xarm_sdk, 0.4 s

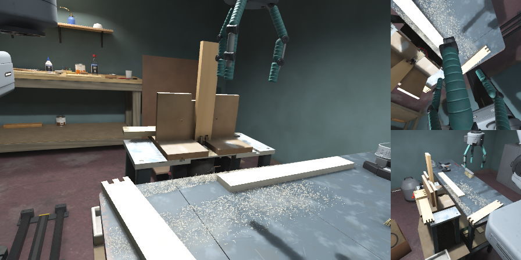R 571 -48 250, 0 0 -100, 11 -99 0, 118. Camera 284 -440 265, 43 86 -27, 90 -42 8
arm.set_servo_cartesian([570.9, -47.5, 249.9, -179.9, -0.1, 6.1])
arm.set_gripper_position(784)

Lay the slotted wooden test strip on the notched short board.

arm.set_servo_cartesian([543.2, 51.6, 242.0, -180.1, -0.2, 19.1])
